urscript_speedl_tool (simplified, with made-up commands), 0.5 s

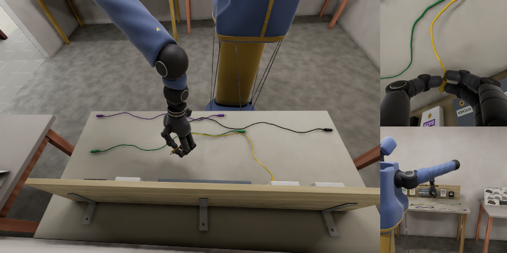R -88 630 317, -9 96 -27, 80 -9 -60, 3, tips 0 -13 159, 15 12 159, -15 12 161. Camera 1570, -5 83 56, 100 6 0

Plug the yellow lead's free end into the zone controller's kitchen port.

speedl(in_tool([-0.067, 0.025, 0.026, 0.00, 0.09, -0.68]), a=5)
rq_move(255)
set_thumb([0.000, 0.000, 0.000])
set_index([0.000, 0.000, 0.000])
set_middle([0.000, 0.000, 0.000])
